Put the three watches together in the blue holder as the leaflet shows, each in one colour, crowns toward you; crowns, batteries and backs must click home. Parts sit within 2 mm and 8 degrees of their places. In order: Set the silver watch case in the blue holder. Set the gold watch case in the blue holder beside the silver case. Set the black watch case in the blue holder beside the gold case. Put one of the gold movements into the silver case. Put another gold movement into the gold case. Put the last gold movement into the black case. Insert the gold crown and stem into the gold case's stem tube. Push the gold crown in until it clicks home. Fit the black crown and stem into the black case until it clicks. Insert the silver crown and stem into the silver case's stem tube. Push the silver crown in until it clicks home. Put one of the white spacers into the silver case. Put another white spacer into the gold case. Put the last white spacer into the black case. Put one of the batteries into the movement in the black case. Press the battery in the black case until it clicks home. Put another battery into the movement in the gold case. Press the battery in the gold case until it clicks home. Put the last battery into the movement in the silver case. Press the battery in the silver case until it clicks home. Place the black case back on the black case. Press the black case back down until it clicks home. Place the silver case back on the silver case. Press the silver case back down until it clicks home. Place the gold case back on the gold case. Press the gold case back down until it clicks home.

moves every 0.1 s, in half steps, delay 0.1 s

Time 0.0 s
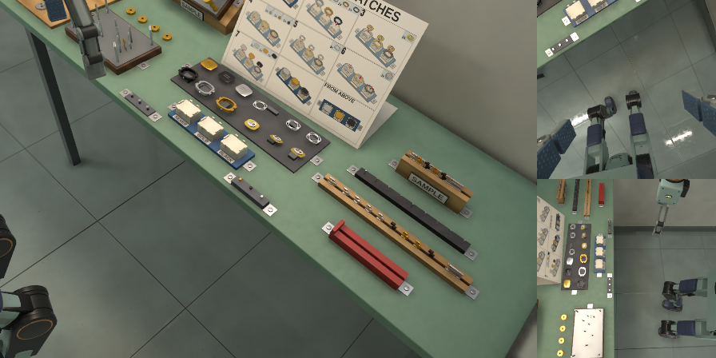C551 R444613395500600500555500417138e358528384

hold
B500499501
B501496502
B503491504
B504486507
B505481509
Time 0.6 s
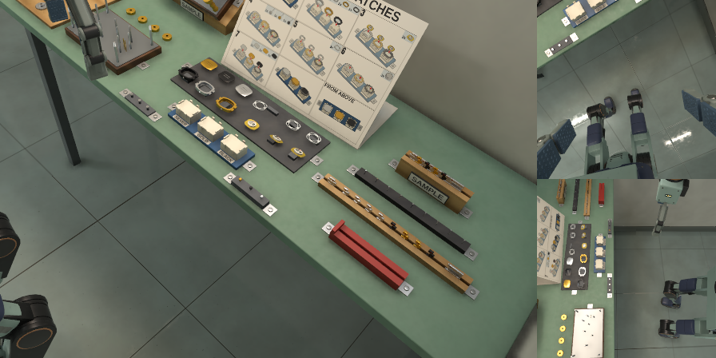C551 R445613395500600500556500417138e360528381

B506477511
B508474513
B509472515
B509469516
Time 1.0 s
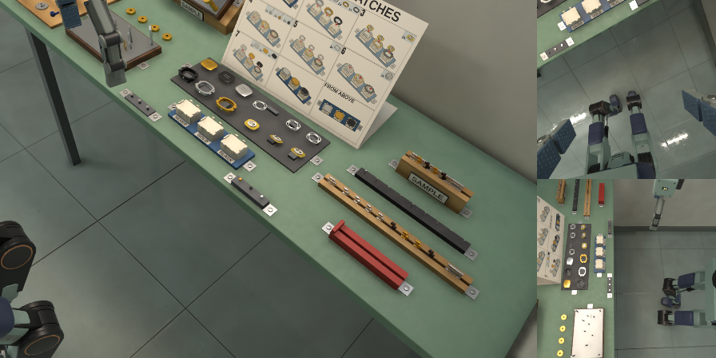C551 R452613392500600500559500419138e366528377

B510466517
B511464518
B511464518
B511463519
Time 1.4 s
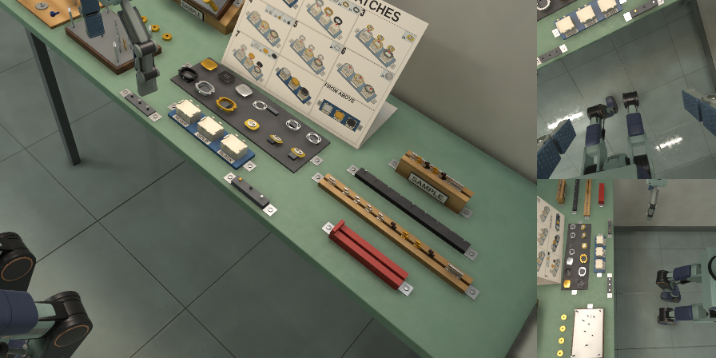C551 R462613388500600500563500422138e378528369

B511462519
B511464519
B511464519
B510466517
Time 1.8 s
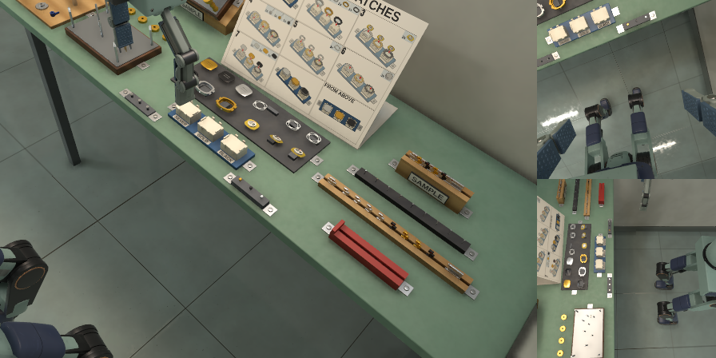C551 R474613385500600500567500426138e391528360

B509468516
B508471515
B508474513
B507477512
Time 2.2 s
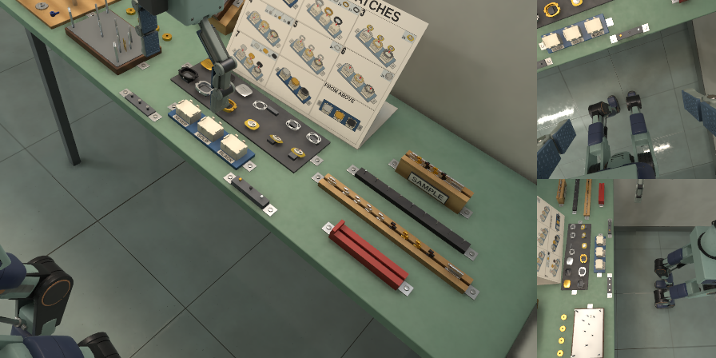C551 R485613382500600500571500429138e403528354

B505481509
B504486507
B503490505
B502495503
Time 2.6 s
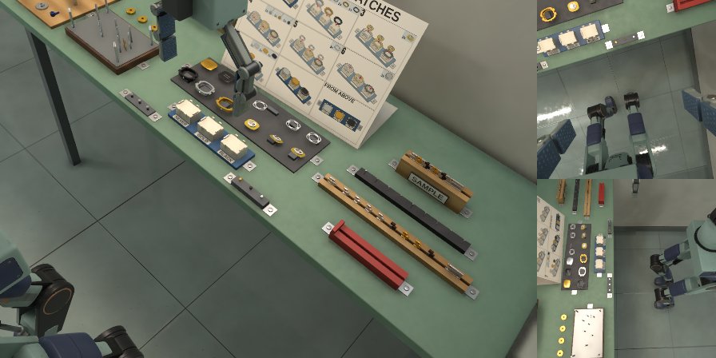C551 R491613381500600500573500431138e410528350

hold
hold
hold
hold
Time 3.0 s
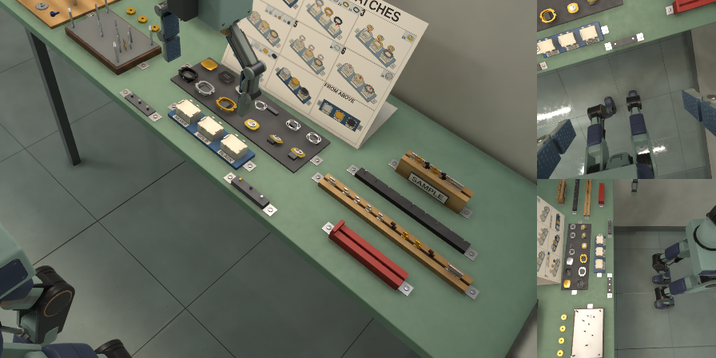C551 R492613381500600500573500432138e411528350

R499502504500494500460
R499504513500484500460
R498512530500474500460
R498520547500468500460
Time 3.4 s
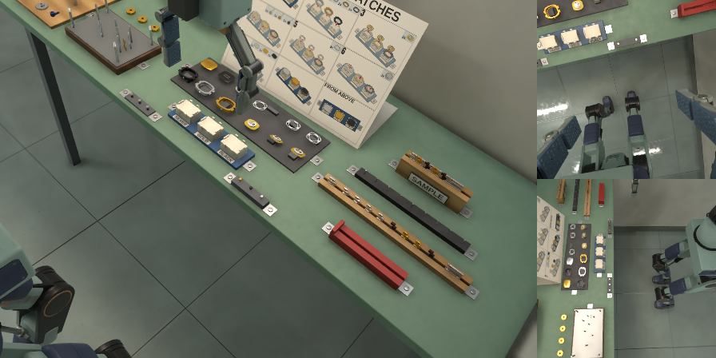C551 R492613383500600500578500438121e411528350

R497526559500466500460
R495528566500466500460
R494532574500464500460
R494536576500464500472
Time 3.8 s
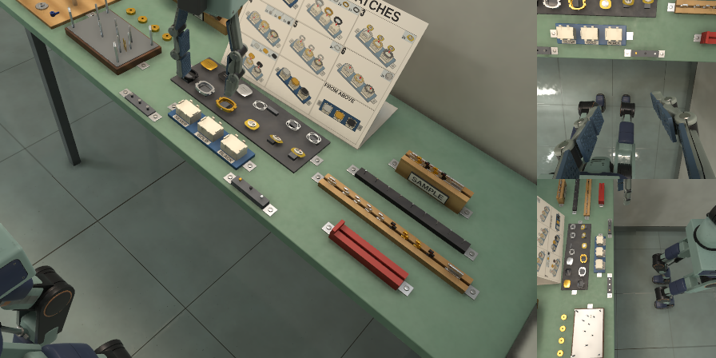C551 R491619396500600500592500460063e413530358

R494538579501464499500
R495538578501466499500
R494540579501466499500
R497544582503464500500
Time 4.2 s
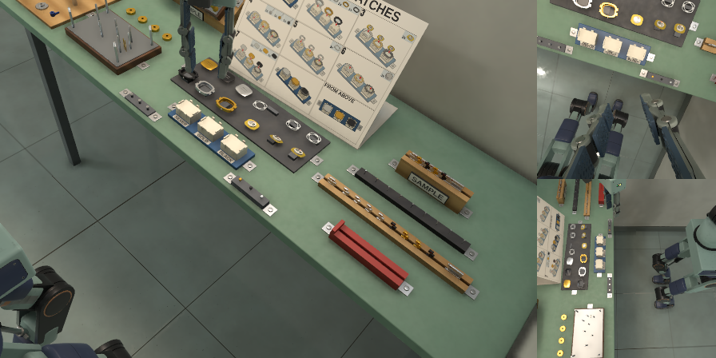C551 R489627413500600499599500486042e416533369

R495548583501464501500
R495550583500464500500e514534559
R494550582501466499500e511534557
R494552582501466499500
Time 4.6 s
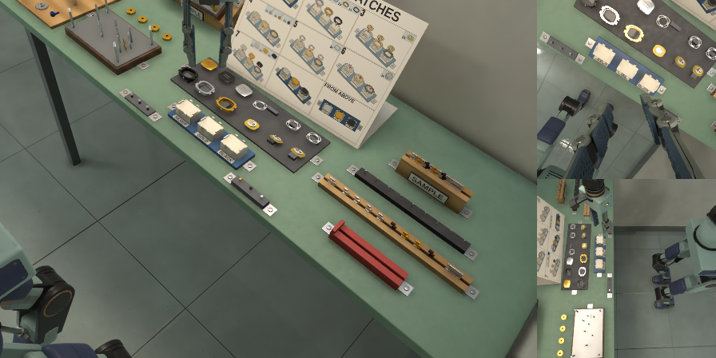C551 R488638431500600499599501513042e420540382

R494556579501466499500
R495560578501466499500
R494562576503464500500
R495568575503464500500
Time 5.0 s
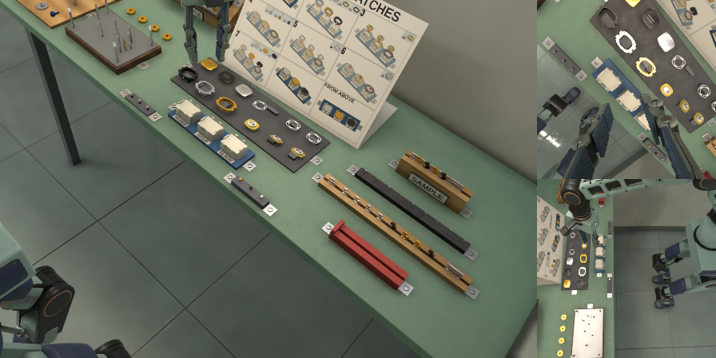C551 R487650449500600499592500539042e424549394

R497574571501466499500
R495576564501468499500
R495584555500468500500
R498584544501470499500e515558538
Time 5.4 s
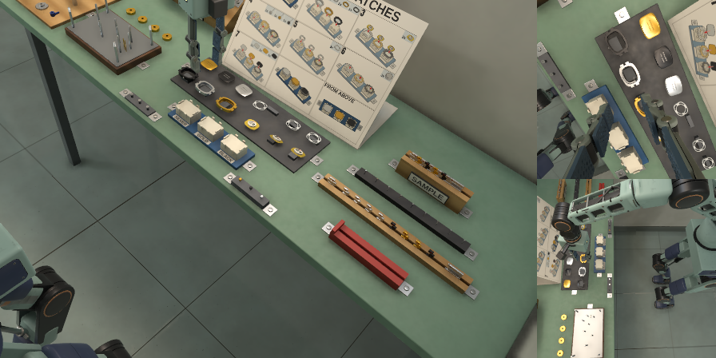C551 R485667464500600500579501561042e429561404

R498574530503476500500
R498556516503484500500
R501536504501492499500
R499520501501496499500
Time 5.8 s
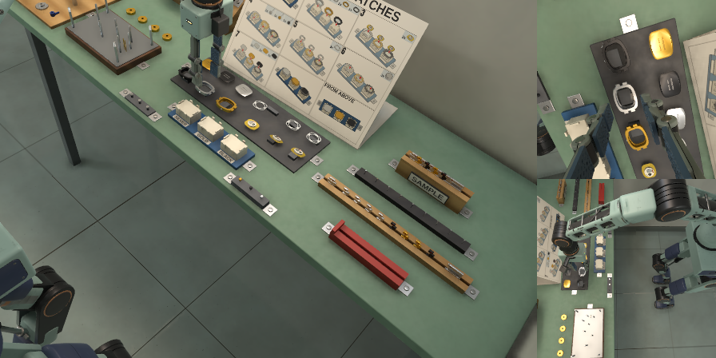C551 R485681469500600500569500573042e432572410

R499508501
hold
hold
hold
R497510500
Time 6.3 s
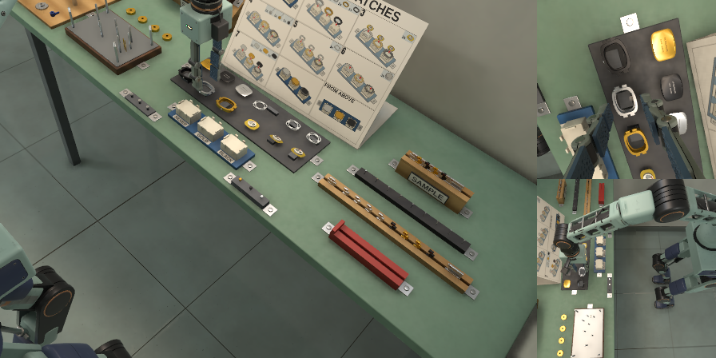C551 R485683469500600500568500573042e433573411

R493522501501500501500
R493524501
R499516501
R500508500
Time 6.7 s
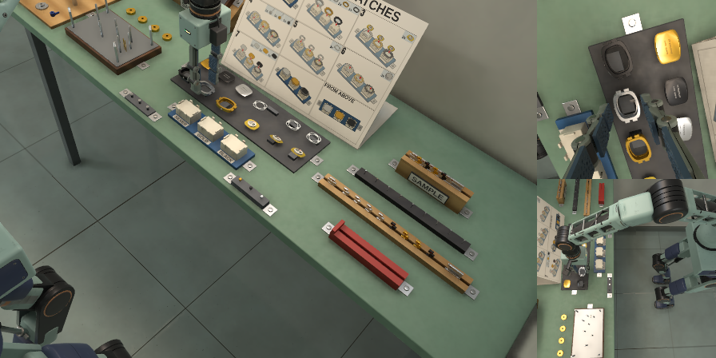C551 R484687469499600501568500573042e433574411

hold
hold
R500500500500500500483
hold
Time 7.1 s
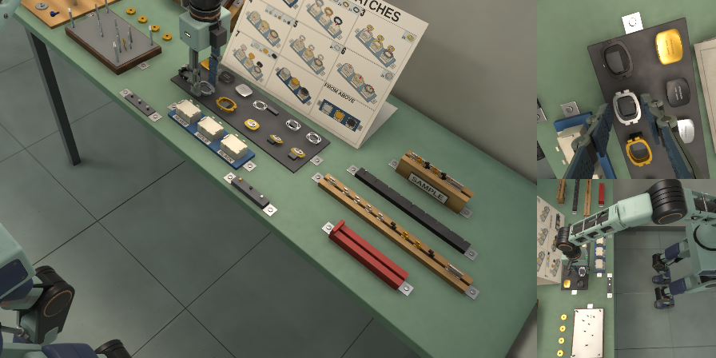C551 R484688469499600501568500573042e433575412

hold
hold
hold
hold
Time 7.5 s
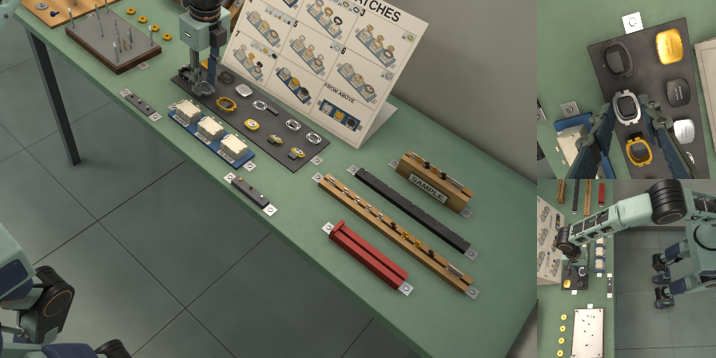C551 R484688469499600501568500573035e433575412

hold
hold
R500486500
R499474499
R497464489
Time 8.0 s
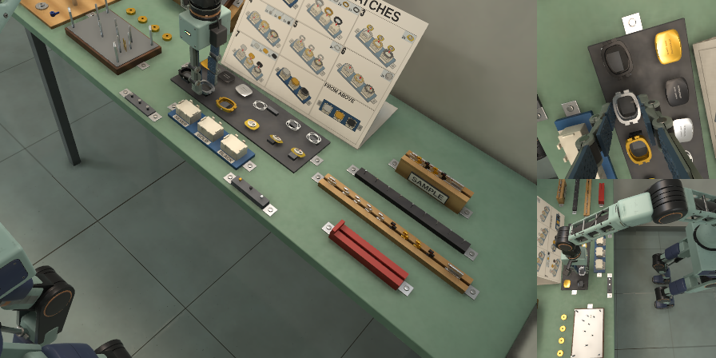C551 R484685469499600501568500573035e433573411

R492464474
R485466456
R478472440
R475484432499500501500e476448467
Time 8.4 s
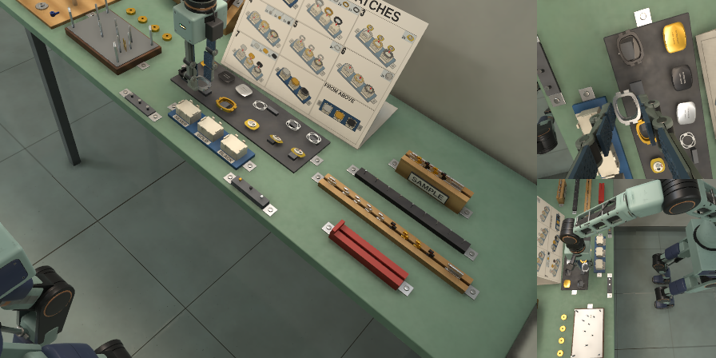C551 R482679462500600502568499573035e431566407

R475494432
R481502446
R488506462
R493508479
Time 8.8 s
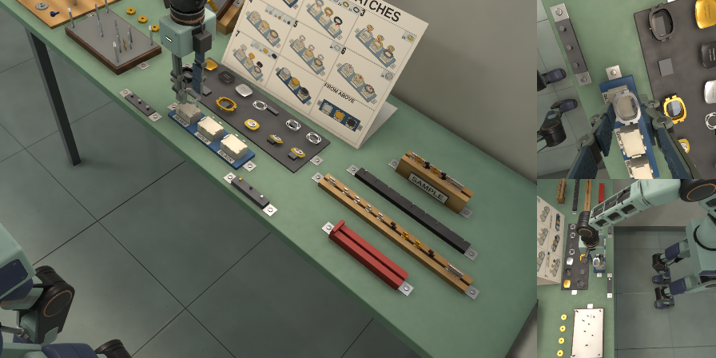C551 R477677450499600501568499573035e427556400

R497508491
R499504499
hold
hold
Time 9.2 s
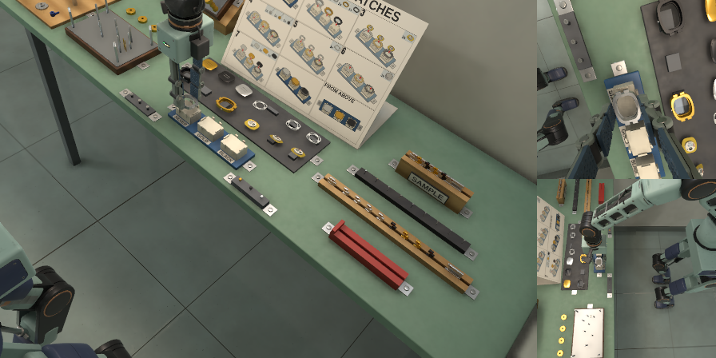C551 R476679448499600501568500573035e427555399

R500510500503500497500
R501518499506500494500
R501516499506500494500
R500510500
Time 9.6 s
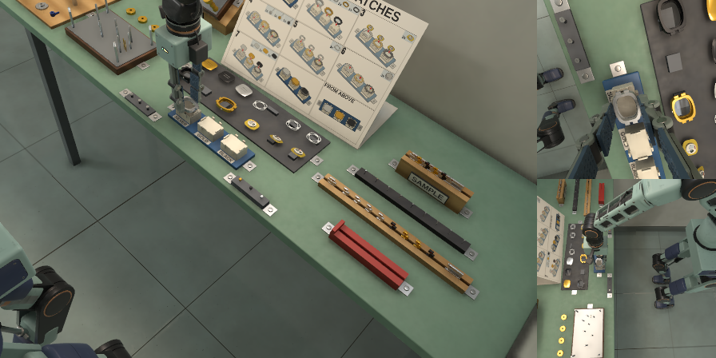C551 R477681448501600503568497573035e427555399

hold
R500502500
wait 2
R500502500
R500504500
hold
R500504500500500500510
R500504500500500500506
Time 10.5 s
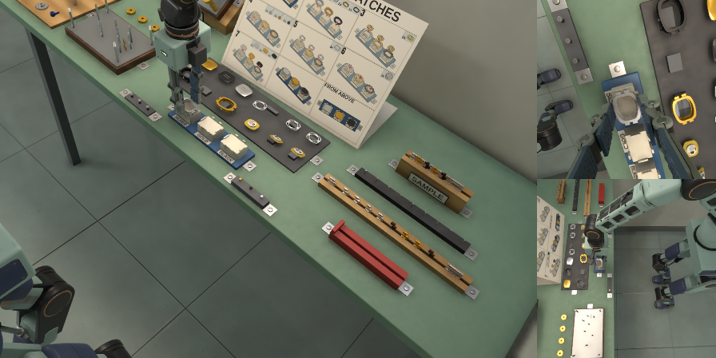C551 R477682448502600504568496573035e427555399

hold
hold
hold
hold
R500488500
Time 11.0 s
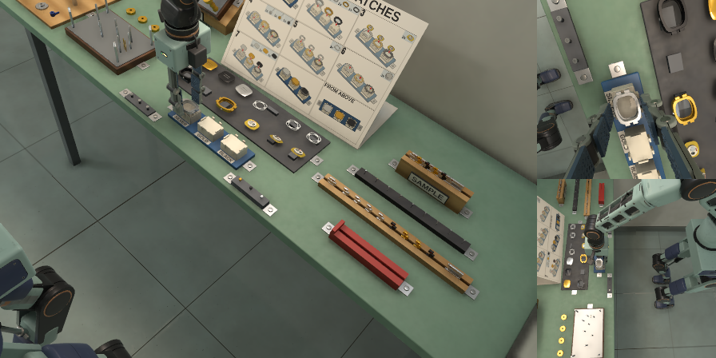C551 R476683448502600504568496573041e427555399

R504476501
R524474510499496501500
R549482522497492503500
R572500530497490503500
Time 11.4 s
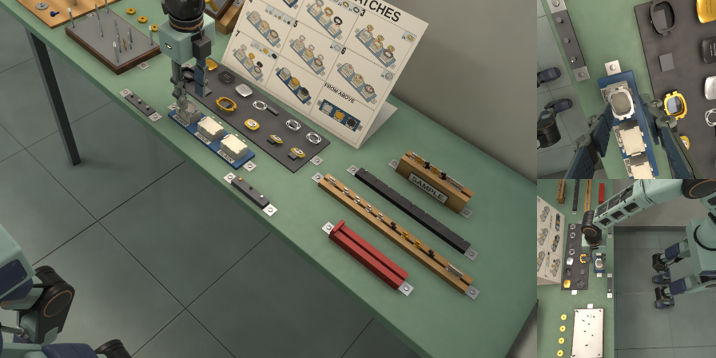C551 R482678450501600503566497575041e429556399

R580512536497488503500e552562530
R569522530497490503500
R548526523499494501500
R527520513500496500500
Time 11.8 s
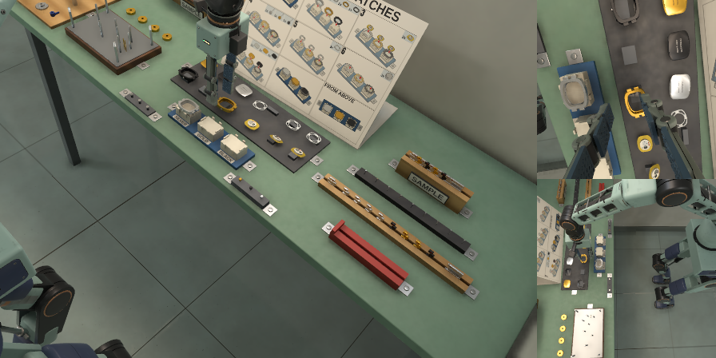C551 R495681456499600501561500579041e438566404

R511514506
R503508500501498499500
hold
hold
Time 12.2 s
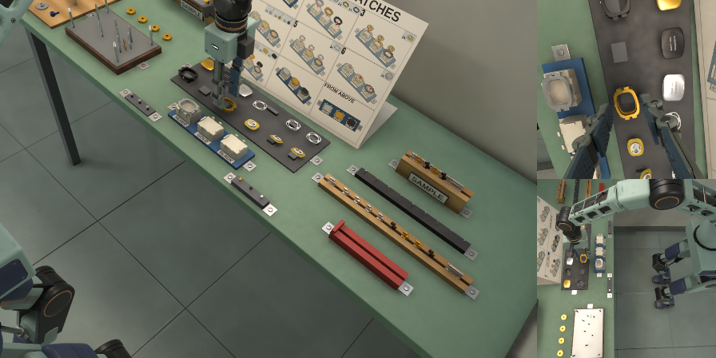C551 R498684457499600501559500581041e441571405

hold
R500508500
R500518500
R500520500
R500514500
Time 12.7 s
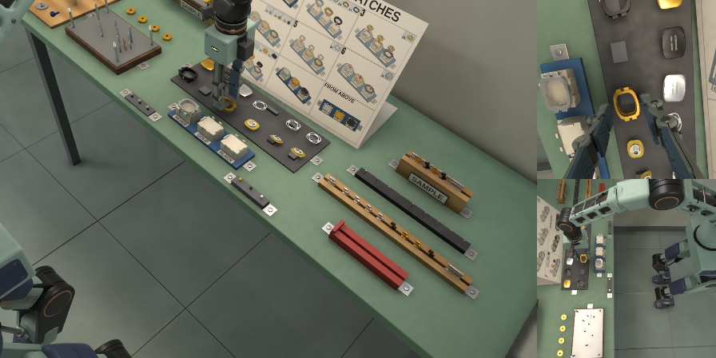C551 R498686457499600501559500581041e441572406

R500508500
hold
hold
R500500500500500500484
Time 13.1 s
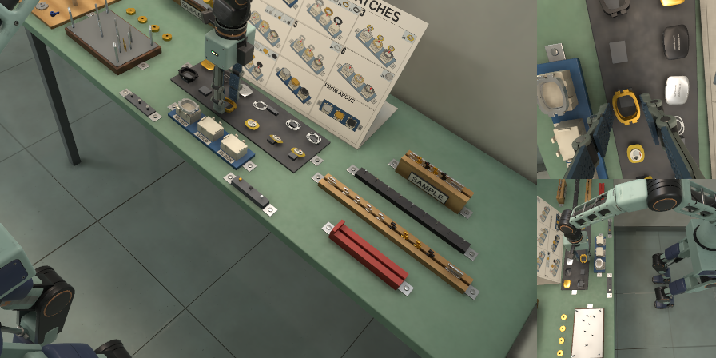C551 R498688457499600501559500581041e442573406

hold
hold
hold
hold
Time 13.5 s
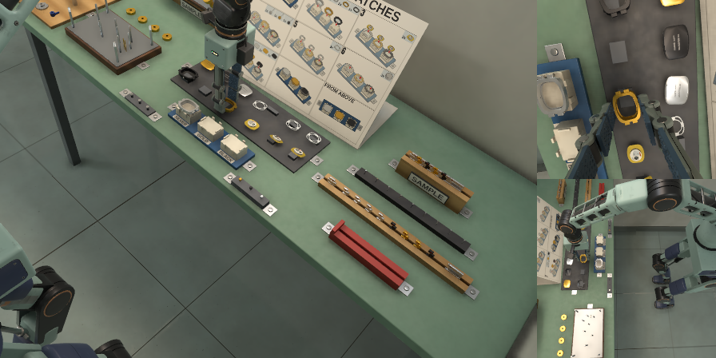C551 R498688457499600501559500581035e442573406

hold
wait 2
R500488500
R499474496
R493460482500504500500
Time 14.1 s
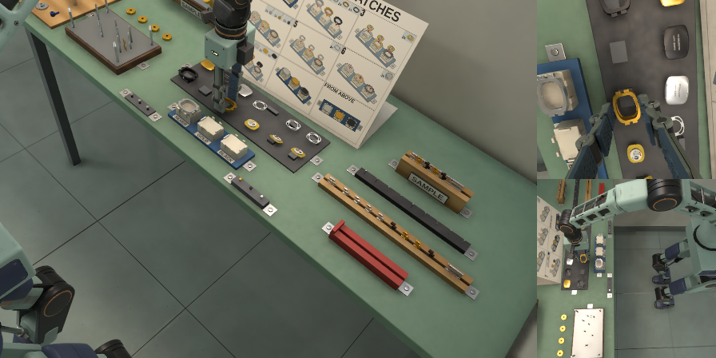C551 R498687457499600501559500581035e442572406

R486456460500506500500
R476462433500510500500
R469476415499512501500e471438462
R471492425499510501500
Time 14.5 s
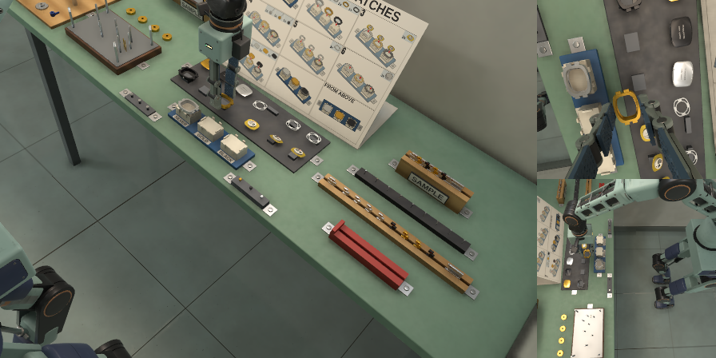C551 R495678448500600502563499578035e438562400

R479502448499508501500
R490508470
R496510487499502501500
R499506496
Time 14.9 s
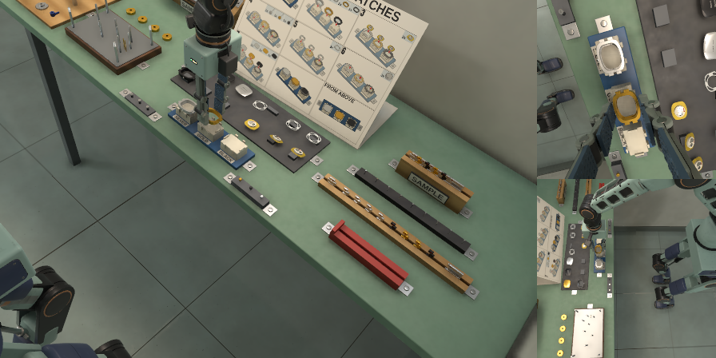C551 R490678436499600502567499574035e434555395

R499502499
hold
hold
R501510501503500497500
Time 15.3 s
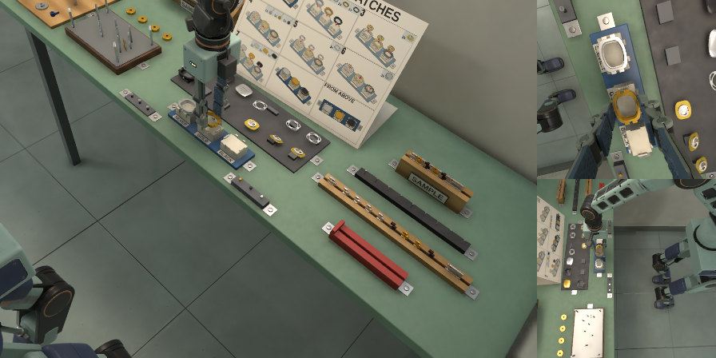C551 R490679435499600501568500574035e435555395

R501518501507500493500
R500518500
R499510499
hold
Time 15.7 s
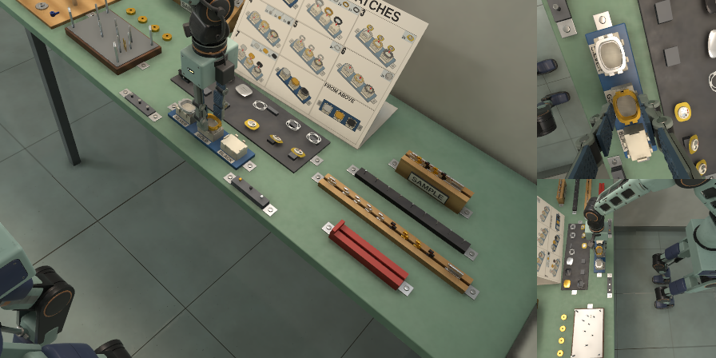C551 R490682436502600505568495573035e435554394

R500504500
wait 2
R499506499
R497508497
hold
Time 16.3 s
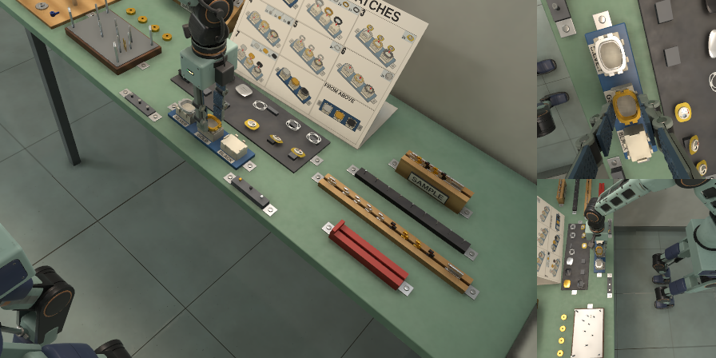C551 R490682436502600505568495573035e435554394

R497508497499500501510
R497508497499500501506
hold
hold
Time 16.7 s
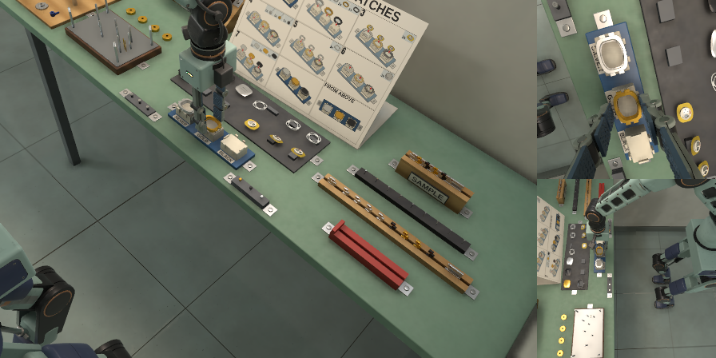C551 R490683435502600505568495573041e435554394

hold
hold
R500488500
R500474503
R496466521499498501500
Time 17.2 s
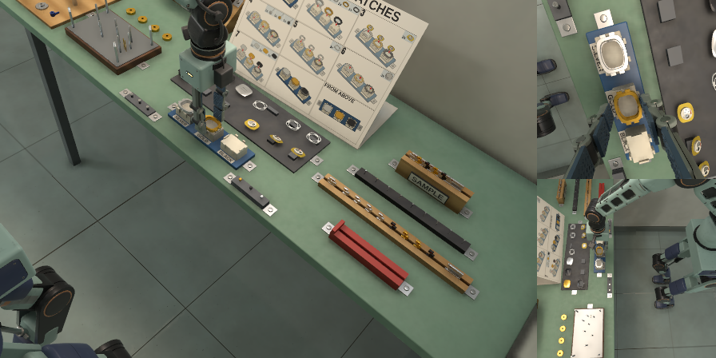C551 R490682435502600505568495573041e435554394

R487468541499496501500
R478476564499494501500
R474484579499494501500e480522534
R471494588499494501500
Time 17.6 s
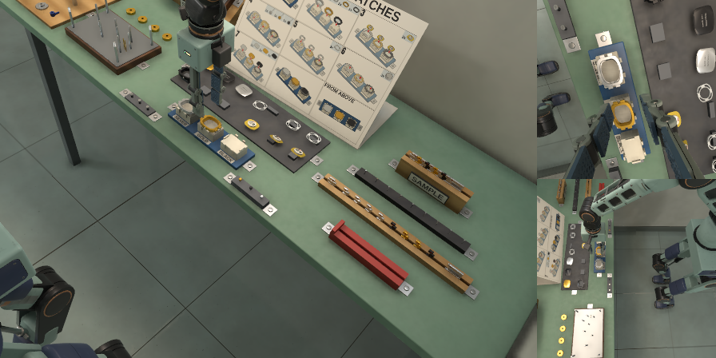C551 R486675445501600504565497576041e431555398

R470500589499494501500
R471506588499494501500
R471510588500494500500
R471518585500494500500
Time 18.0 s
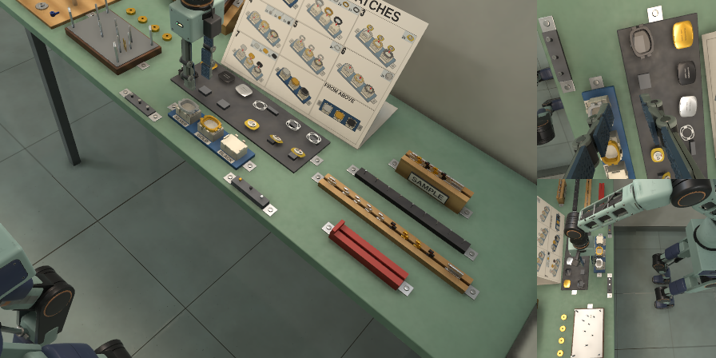C551 R481675462500600502562499578041e429562405

R473524580500494500500
R478528564500496500500
R486528542501496501500
R493522521501498501500
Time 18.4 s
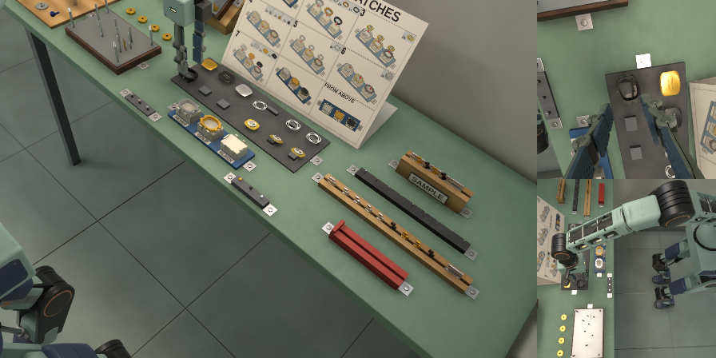C551 R475680479500600501559500581041e428574413

R499516510
hold
hold
hold
